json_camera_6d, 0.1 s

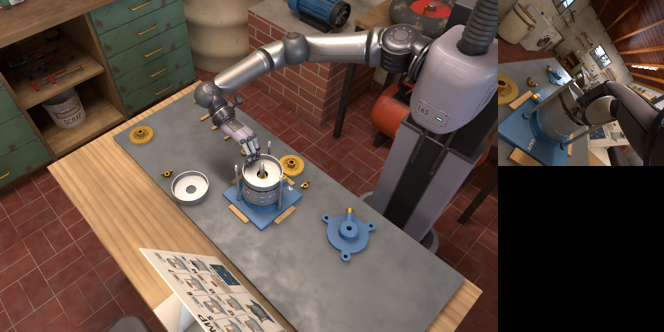R 11 -24 997, 31 83 47, 57 23 -79, 0, tips 14 35 103, 17 46 105, 4 43 105, -10 47 101. Base. Camera 1755, -3 -62 -78
{"arm": {"position": [0.011, -0.024, 0.997], "rotation": [0.758, -0.511, 0.405, 0.575, 0.230, -0.785], "gripper": 0.000, "thumb": [0.014, 0.035, 0.103], "index": [0.017, 0.046, 0.105], "middle": [0.004, 0.043, 0.105], "ring": [-0.010, 0.047, 0.101]}, "base": [0.000, 0.000, 0.000]}

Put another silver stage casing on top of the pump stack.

{"arm": {"position": [0.012, -0.020, 1.000], "rotation": [0.758, -0.508, 0.409, 0.574, 0.222, -0.788], "gripper": 0.000, "thumb": [0.009, 0.063, 0.087], "index": [0.015, 0.024, 0.093], "middle": [0.004, 0.035, 0.100], "ring": [-0.010, 0.042, 0.100]}, "base": [0.000, 0.000, 0.000]}
